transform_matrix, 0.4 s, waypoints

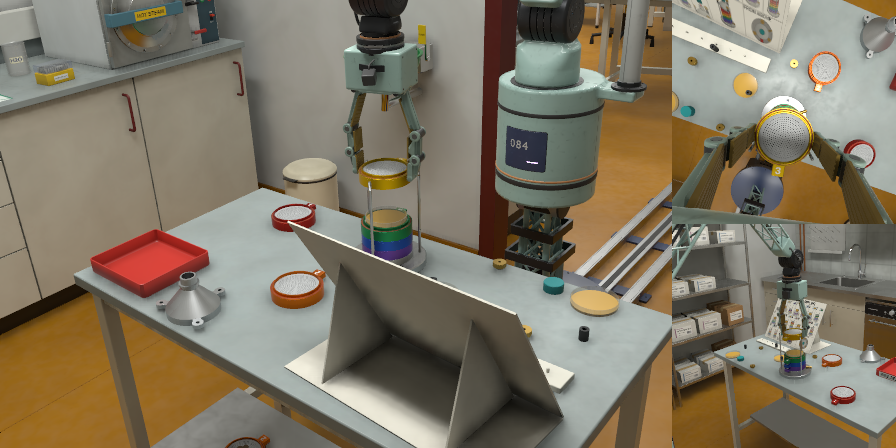R 820 44 223, -1 -1 -100, 22 -98 1, 107. Base. Camera 1877 890 756, -66 -62 -44, -66 75 -6
matrix: 0.976 0.218 -0.006 0.820 0.218 -0.976 -0.007 0.044 -0.007 0.005 -1.000 0.223; gripper: 0.107
base: 0.000 0.000 0.000

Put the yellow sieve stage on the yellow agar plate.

matrix: 0.976 0.219 0.000 0.821 0.219 -0.976 0.001 0.043 0.000 -0.001 -1.000 0.154; gripper: 0.101
